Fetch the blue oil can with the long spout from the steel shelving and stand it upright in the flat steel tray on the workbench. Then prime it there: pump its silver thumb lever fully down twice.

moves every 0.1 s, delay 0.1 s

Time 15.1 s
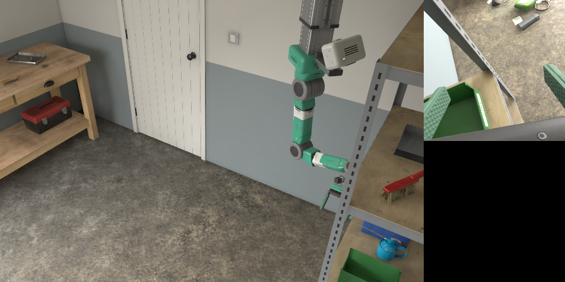C535 R638824565455568442428511568110e618806669

hold
R500502500
R500507500e500507500
R500514500e500516500
R500521500e500521500
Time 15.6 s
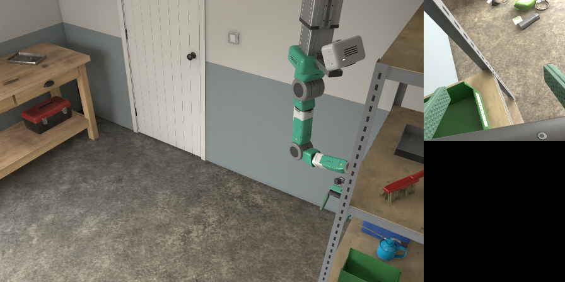C535 R638827565455568442428511568110e618809669

R500525500e499521501
R500525500e499521501
R500524500e500521501
R500522500e500521501
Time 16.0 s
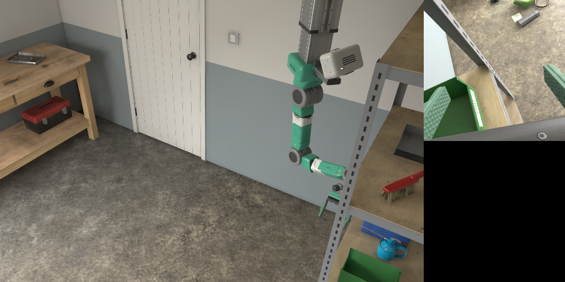C535 R638836565455568442428511568110e618816669

R500520500e500521500
R500520500e500521500
R500520500e500521500
R500520500e500521500
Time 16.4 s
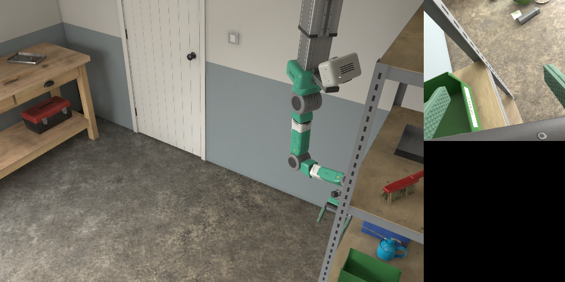C535 R638847565455568442428511568110e618828669

R500520500e500521500
R500520500e500521500
R500517500e500521499
R500511500e501517498
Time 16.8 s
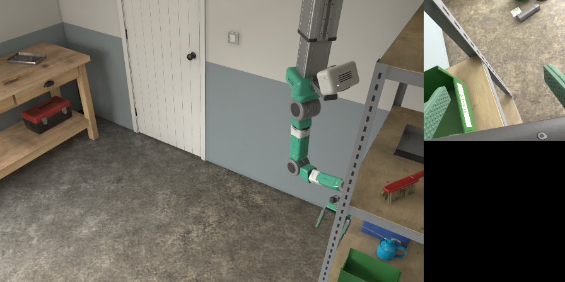C535 R638854565455568442428511568110e618835669

hold
hold
hold
hold
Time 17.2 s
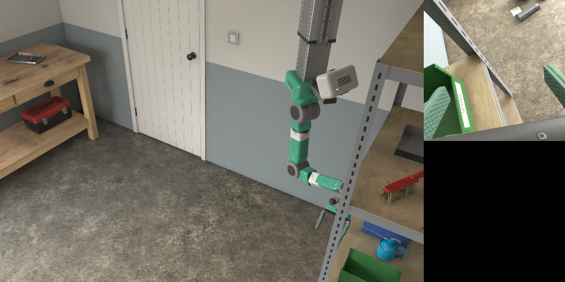C535 R638856565455568442428511568110e618839669

hold
B502502500
B509509500
B519520500
B527529500
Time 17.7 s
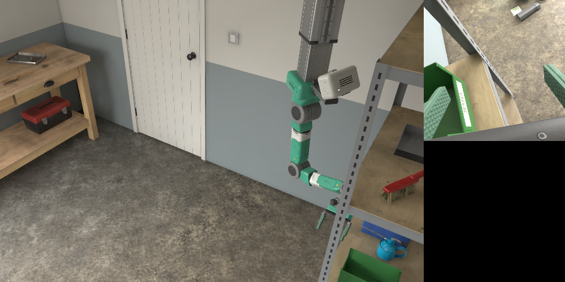C535 R642856562455568442428511568110e623839666

B529531500
B525525500
B514514500
hold
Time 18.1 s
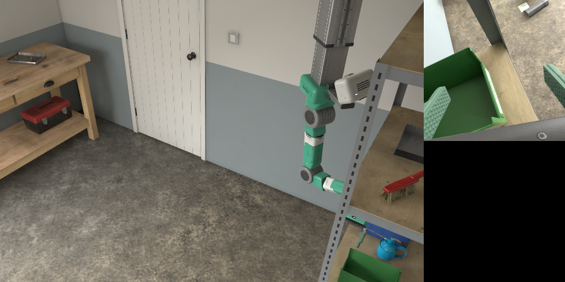C535 R655856553455567442428511568110e636839658

hold
hold
hold
hold
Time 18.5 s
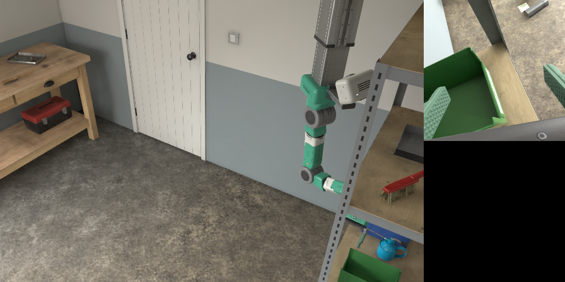C535 R654856554455568442428511568110e635839658

hold
hold
R503500499498504493500
R507500499497508486500
